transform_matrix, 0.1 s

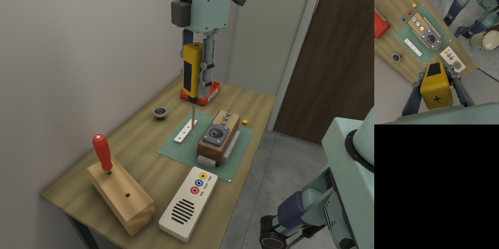R 415 -77 278, 0 1 -100, -75 66 1, 41. Camera 345 359 525, 15 -76 -64, -98 -21 2
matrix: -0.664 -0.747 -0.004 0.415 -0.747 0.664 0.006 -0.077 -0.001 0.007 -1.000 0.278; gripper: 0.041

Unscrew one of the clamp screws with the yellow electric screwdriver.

matrix: -0.547 -0.837 -0.010 0.400 -0.837 0.547 -0.002 -0.100 0.007 0.008 -1.000 0.275; gripper: 0.028
